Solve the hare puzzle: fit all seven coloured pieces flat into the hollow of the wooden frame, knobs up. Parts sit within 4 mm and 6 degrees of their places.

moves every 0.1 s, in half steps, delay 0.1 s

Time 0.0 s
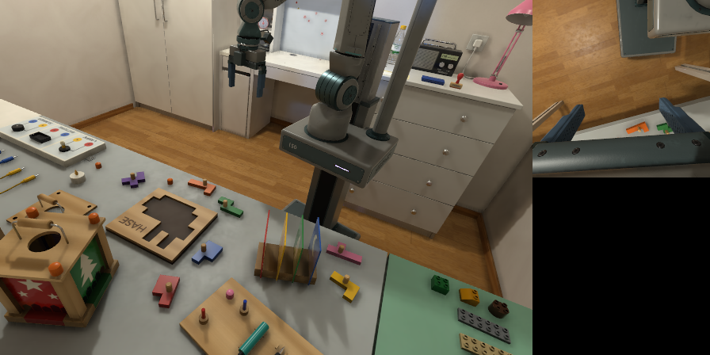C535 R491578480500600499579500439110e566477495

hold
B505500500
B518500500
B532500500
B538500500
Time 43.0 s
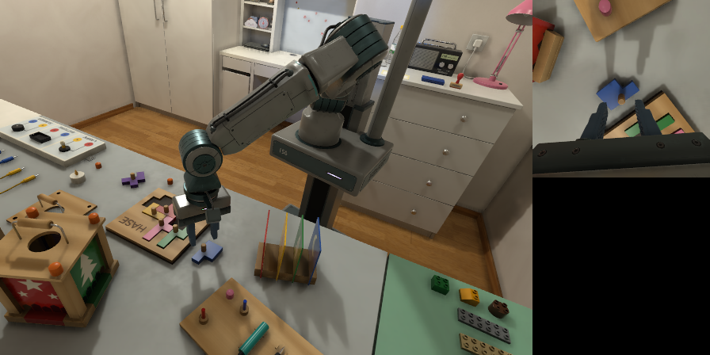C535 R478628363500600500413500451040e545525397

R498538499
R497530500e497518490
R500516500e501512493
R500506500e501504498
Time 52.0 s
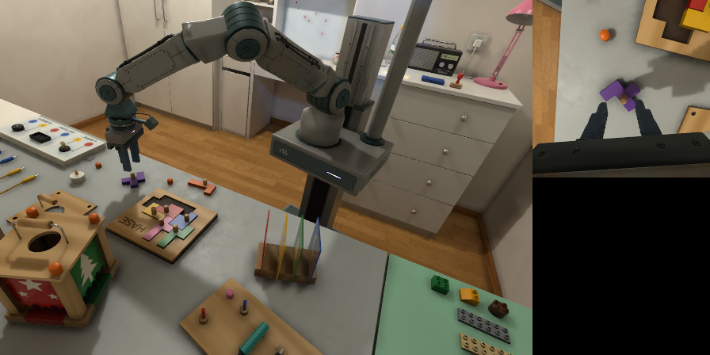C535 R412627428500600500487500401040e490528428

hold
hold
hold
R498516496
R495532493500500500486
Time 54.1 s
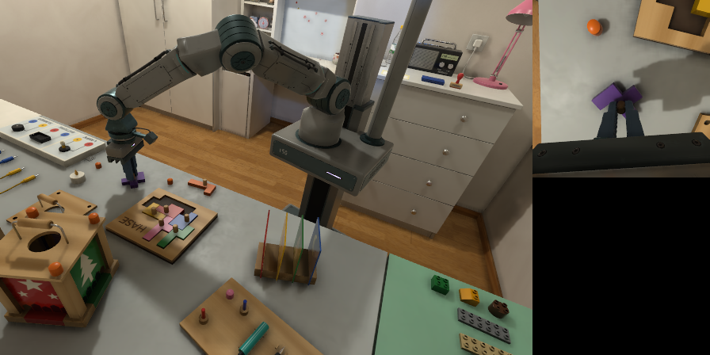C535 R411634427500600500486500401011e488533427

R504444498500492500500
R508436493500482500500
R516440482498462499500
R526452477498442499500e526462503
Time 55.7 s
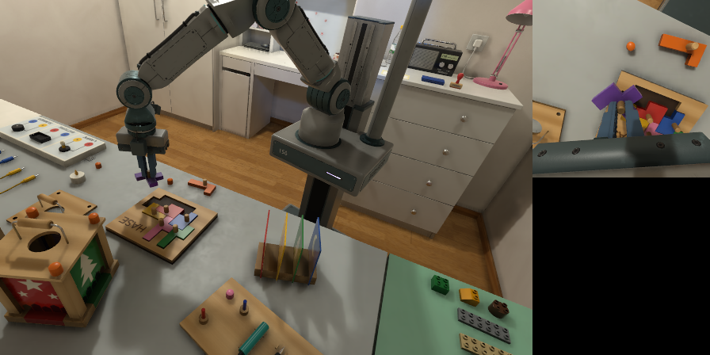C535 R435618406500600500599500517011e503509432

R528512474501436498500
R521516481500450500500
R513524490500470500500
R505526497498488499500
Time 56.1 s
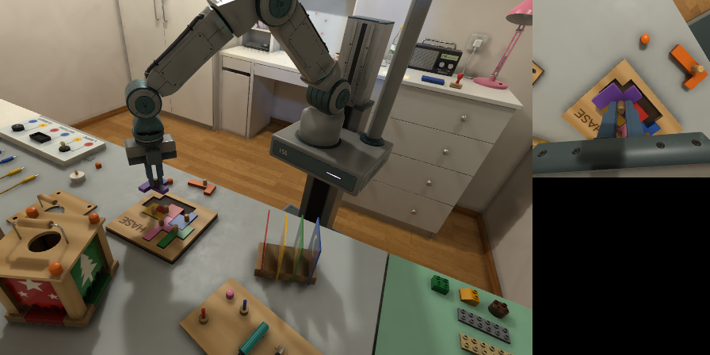C535 R440621401500600500586500552011e502509433

R501518498
R500506500500500500500
hold
hold
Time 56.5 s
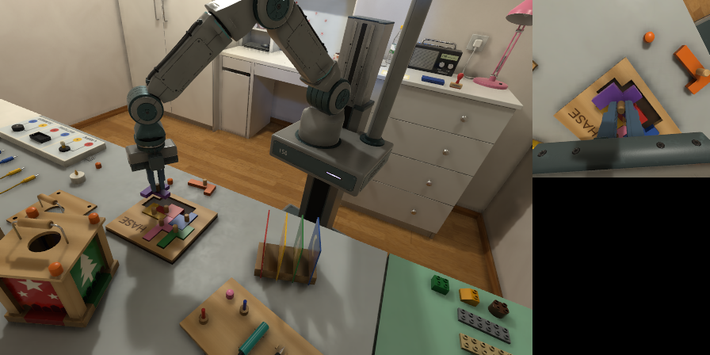C535 R440623401500600500585500553011e501510433

R500508500
R501516498
R500524497
R500524497
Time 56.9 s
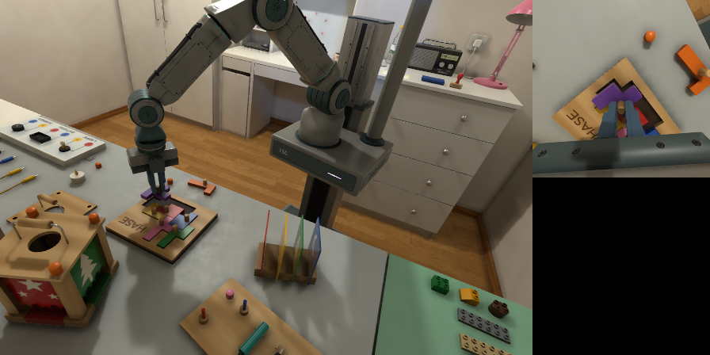C535 R440626401500600500585500553011e500512432

R500522500
R502518501
R500516500
R500516500
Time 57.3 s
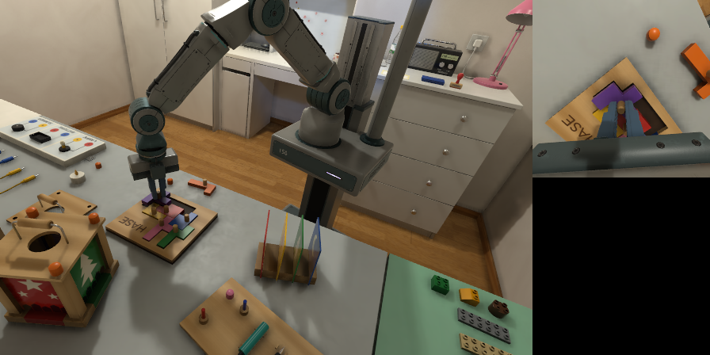C535 R440631401500600500585500553011e499514431

R500514500
R500512500
R500508500
hold
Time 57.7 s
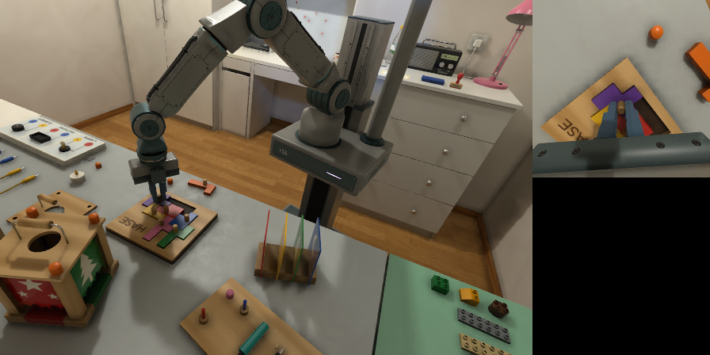C535 R440633401500600500585500553011e498515431

hold
R500500500500500500510
hold
hold
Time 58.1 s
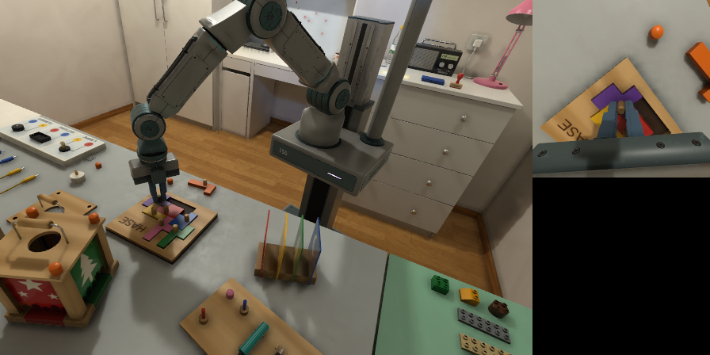C535 R440633401500600500585500553021e498515431

hold
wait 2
R500484500
R502466501500500500519
R507456508500510500500
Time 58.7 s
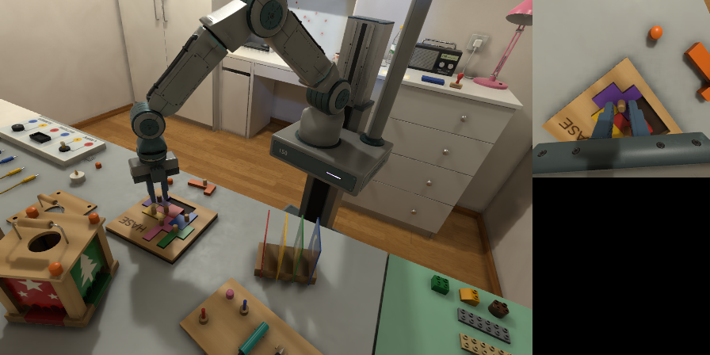C535 R440630401500600500585500553029e499514431

R514456514500522500500
R527466527500542500500
R539476538500558500500
R547486547500570500500e544464499
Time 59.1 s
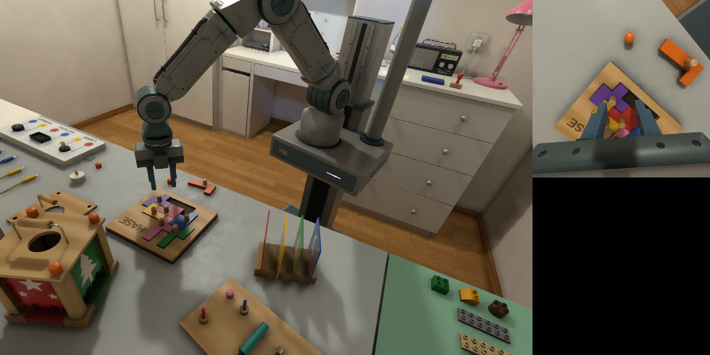C535 R446623406500600500596500527040e506506434

R551492551500578500500
R553496552500580500500
R553500552501580498500
R551504551501578498500
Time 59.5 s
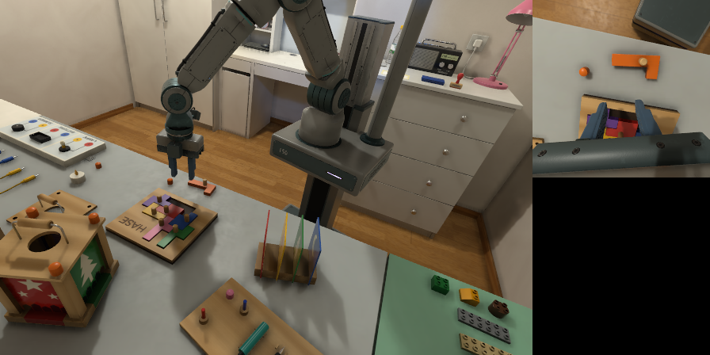C535 R457622418500600499595500469040e515499434

R550508547500574500500
R542510541500562500500
R531514532501548498500
R518522519501528498500
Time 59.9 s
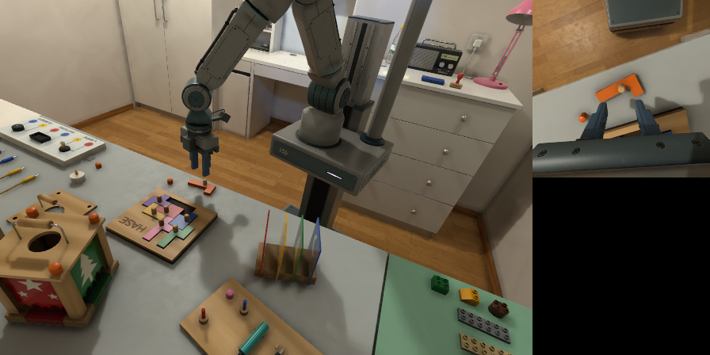C535 R465624426500600499571500430040e519496435

R508528509500512500500
R503518502500504500500
R502506501
hold
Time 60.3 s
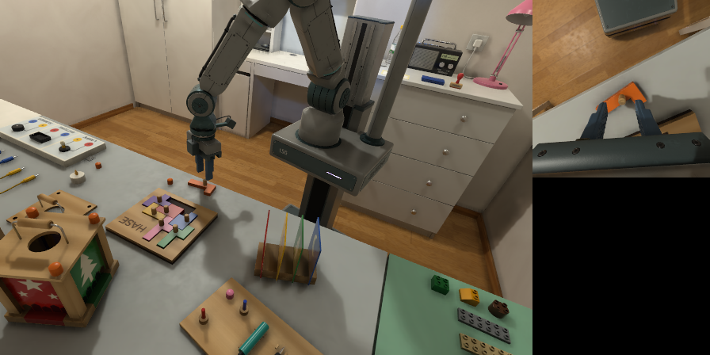C535 R467628427500600500567500426040e518498434

R500500500
R498502499
R498510499
R498520499
R498528499
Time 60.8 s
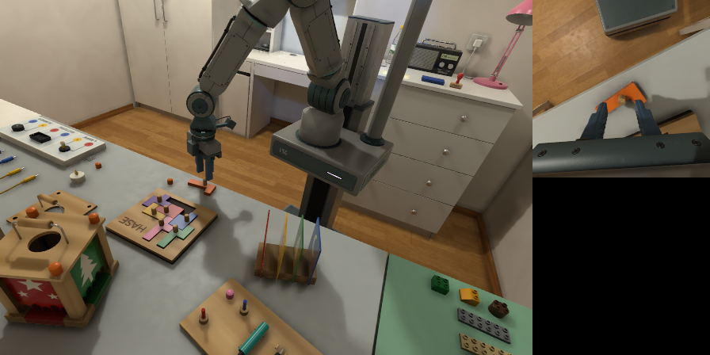C535 R466629427500600500567500426040e516499433

R500532500500500500486
R500526500
R500520500
hold
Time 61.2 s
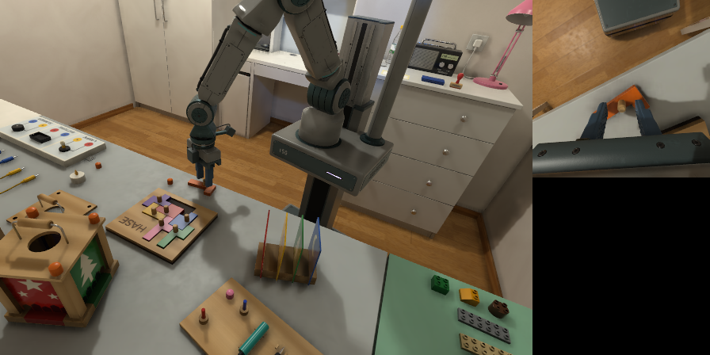C535 R466635427500600500567500426040e512502432

hold
hold
hold
hold
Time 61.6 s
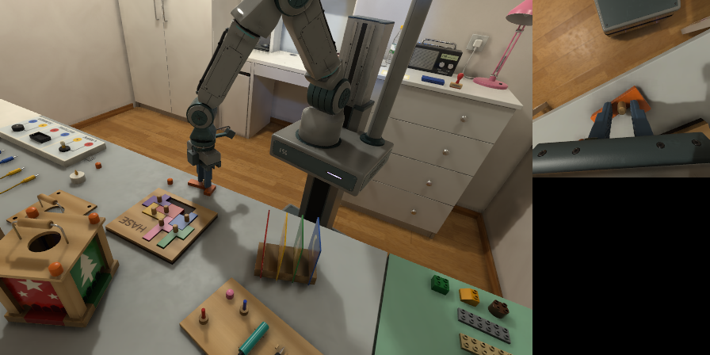C535 R466636427500600500567500426026e512502432

hold
R500500500500500500474
hold
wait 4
R500486500
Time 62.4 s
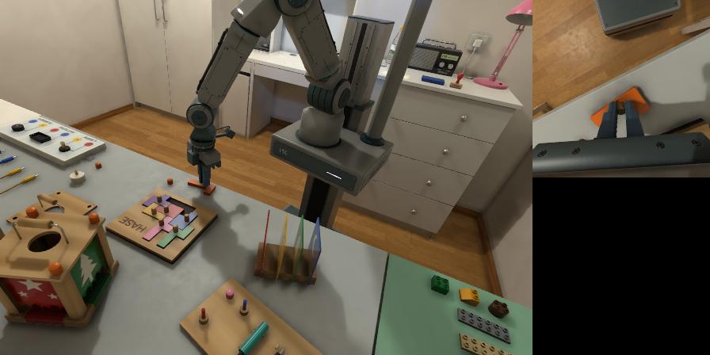C535 R466636427500600500567500426011e512502432

R500468500e527484498
R499444494e542474502
R495430483500502500500e548470507
R485432460502506501500e542482498
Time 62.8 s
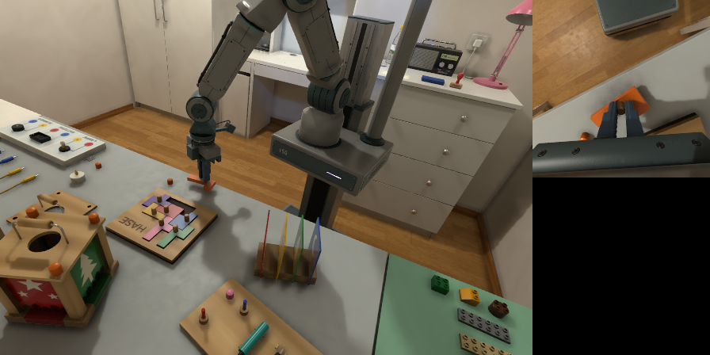C535 R466627426500600499567500426011e520497433

R478448434503510500500e529500480
R470472410501514498500e512520459
R466492401500516500500
R471510411499514502500
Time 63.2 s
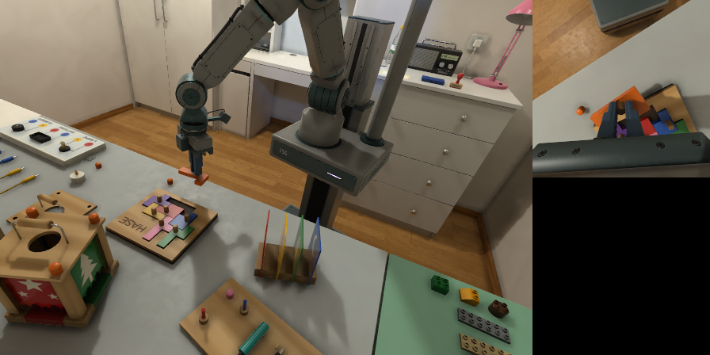C535 R461618411500600500560500420011e523501425

R479520433499510502500
R489526463
R496528486498502499500
R498518499
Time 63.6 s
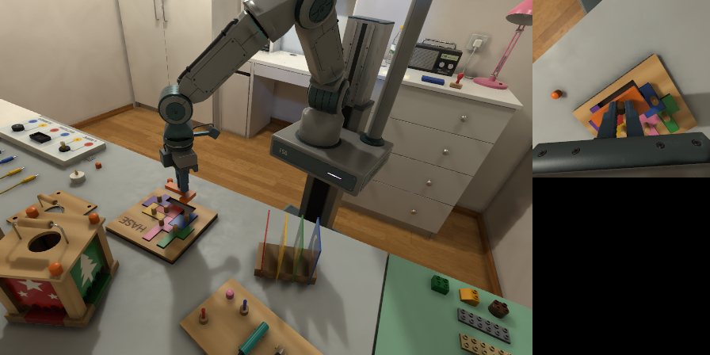C535 R457622399500600500556500417011e521507419

hold
hold
hold
R500508500
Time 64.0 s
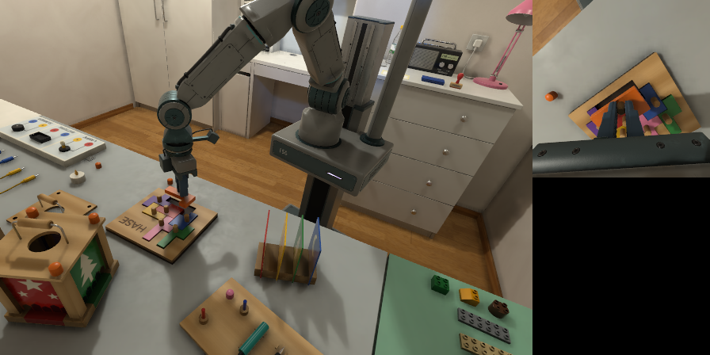C535 R457624399500600500555500417011e520508419

R499518502
R499524502
R500524500
R502522501
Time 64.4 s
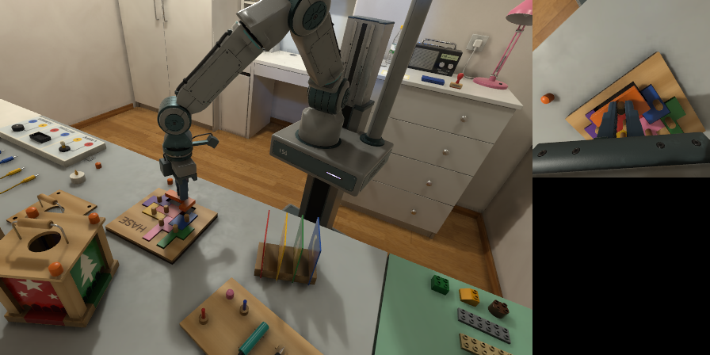C535 R457628399500600500555500417011e518510418

R502520501
R500516500
R500516500
R500514500
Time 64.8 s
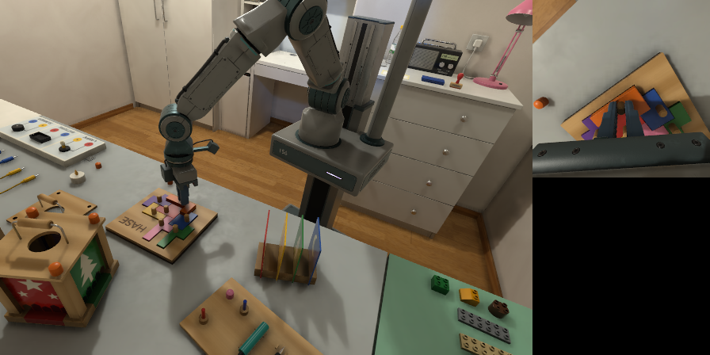C535 R457632399500600500555500417011e517512417

R500512500
R500508500
hold
hold
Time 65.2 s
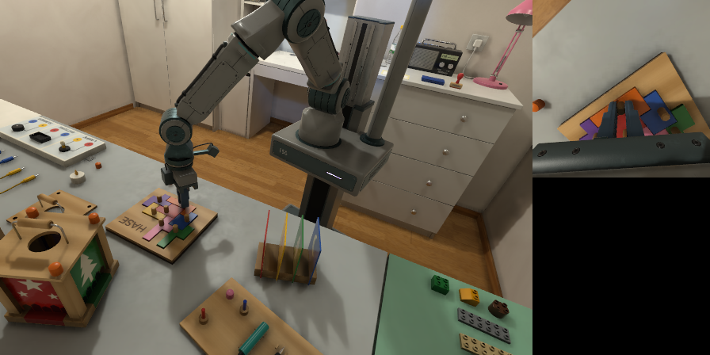C535 R457634399500600500555500417011e516513417

R500502500500500500510
hold
hold
hold
hold
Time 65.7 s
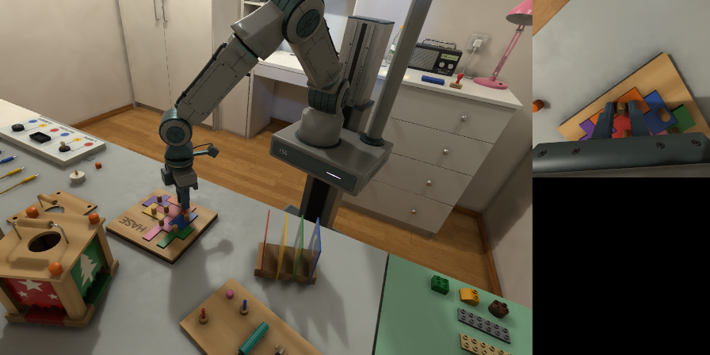C535 R457634399500600500555500417021e516513417

hold
R500486500
R500468500
R500446500
R502428501500500500540e533466513
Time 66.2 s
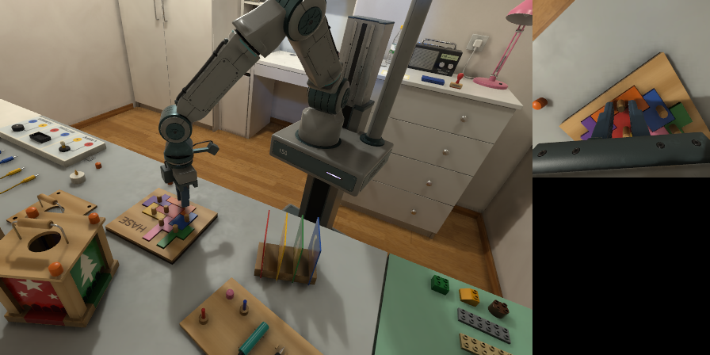C535 R457629399500600500555500417021e518509419

R503408502502500501540e542456521
R509398502502500501540e545452530
R513404503500500500540e541454535
R518418504500500500532
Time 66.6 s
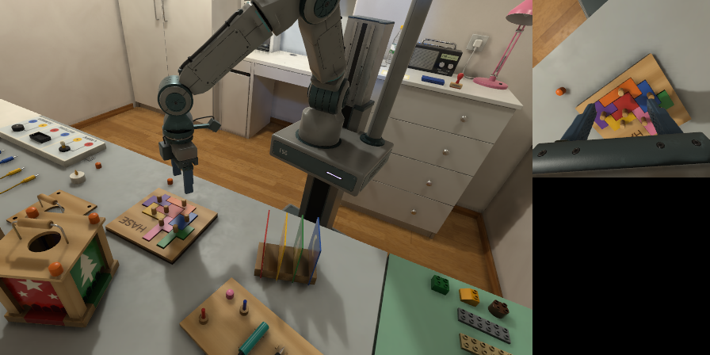C535 R458610400500600500555500417092e527500424

R518442504
R516464502
R509484502
hold
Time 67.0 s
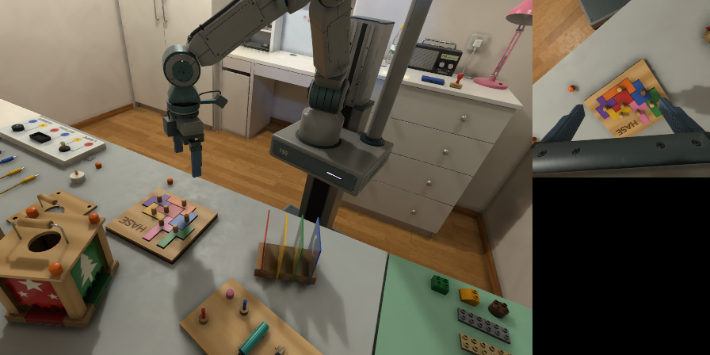C535 R462599400500600500555500417110e532495429

hold
hold
hold
hold
